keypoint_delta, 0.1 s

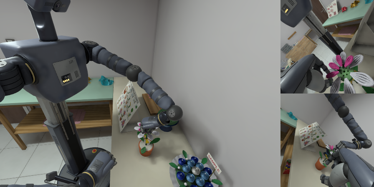R -119 551 295, 16 91 39, 35 -42 84, 18, tips 15 24 124, 15 70 125, 6 44 74, -10 40 66, -22 39 59. L 59 557 480, -10 99 1, 96 10 -26, 4, tips 16 -33 124, 15 -61 125, 7 -44 70, -10 -41 62, -22 -40 56. Base. Camera 802, 2 53 85, 100 -5 0

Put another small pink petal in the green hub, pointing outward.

R500500500502498504499502496t500500500i500500500m500500500r500500499l500500500 L500505500495500501504500498t499498500i500502499m500500500r500500500l500501500 B500500500
